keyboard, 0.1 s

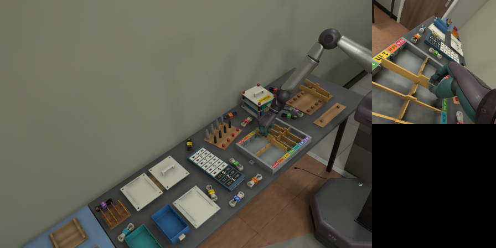R 305 1219 1215, -6 100 -4, -82 -7 -57, 0, tips 15 39 124, 23 52 125, 6 54 125, -10 42 56, -22 42 51. Base. Camera 1298, -8 66 74, 99 12 0

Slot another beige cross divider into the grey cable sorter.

> d1 f2 i1
